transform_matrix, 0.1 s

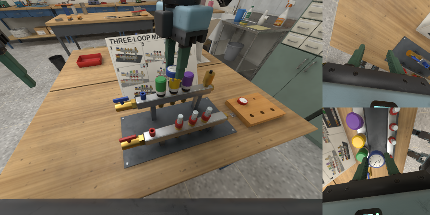R 466 -34 264, -1 1 -100, -89 -45 0, 40. L 397 329 262, 0 0 -100, 57 -82 0, 56. Base. Head 0 49. Camera 209 0 407, 66 0 -75, 0 -100 0
right matrix: 0.448 -0.894 -0.010 0.466 -0.894 -0.448 0.009 -0.034 -0.013 0.005 -1.000 0.264; gripper: 0.040
left matrix: 0.823 0.568 -0.002 0.397 0.568 -0.823 0.004 0.329 0.001 -0.005 -1.000 0.262; gripper: 0.056
base: 0.000 0.000 0.000
head: -0.001 0.850

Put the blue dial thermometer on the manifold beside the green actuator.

right matrix: 0.449 -0.893 -0.007 0.478 -0.893 -0.449 0.013 0.017 -0.014 0.000 -1.000 0.256; gripper: 0.001
left matrix: 0.823 0.568 -0.002 0.397 0.568 -0.823 0.003 0.329 0.000 -0.004 -1.000 0.262
